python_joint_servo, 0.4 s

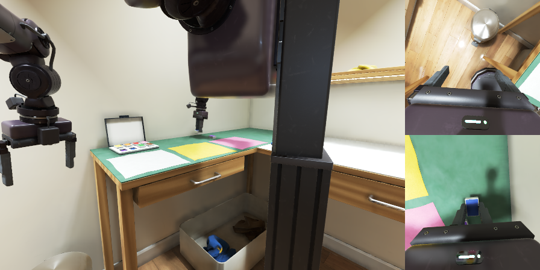R joints 93 75 -112 65 -69 15 24, 452 -574 857, 7 10 -99, 85 -53 1, 29. L joints 62 67 -72 116 -80 -20 135, 434 279 872, 18 0 -98, 0 -100 0, 110. Torso joints 724. Base. Camera -93 490 1031, 43 -89 -17, -90 -44 0
right.servo_j([1.616, 1.304, -1.952, 1.134, -1.208, 0.261, 0.416])
right.gripper.move(0.029)
left.servo_j([1.085, 1.172, -1.254, 2.023, -1.397, -0.353, 2.348])
left.gripper.move(0.110)
torso.move(0.724)
base.move(0.000, 0.000, 0.000)

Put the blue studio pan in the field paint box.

right.servo_j([1.594, 1.313, -1.849, 1.395, -1.216, 0.121, 0.903])
right.gripper.move(0.024)
left.servo_j([1.085, 1.171, -1.254, 2.021, -1.397, -0.353, 2.348])
